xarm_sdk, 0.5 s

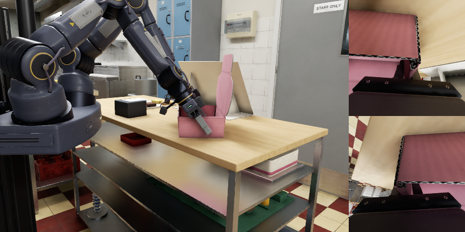R 564 -37 870, 58 -13 -80, 9 99 -10, 24. L 586 194 877, 61 -5 -79, 9 100 1, 15. Base. Camera 400 -917 1103, 5 98 -20, 100 -5 1
right.set_servo_cartesian([564.0, -37.3, 869.8, -172.6, 36.2, 179.3])
right.set_gripper_position(187)
left.set_servo_cartesian([585.8, 194.0, 876.6, 179.1, 37.9, 174.3])
left.set_gripper_position(119)
base.move(0.0, 0.0, 0.0)

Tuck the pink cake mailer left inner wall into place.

right.set_servo_cartesian([565.0, -38.1, 862.7, -172.2, 37.5, 179.4])
left.set_servo_cartesian([586.4, 196.1, 874.3, 178.5, 37.6, 173.9])
left.set_gripper_position(64)
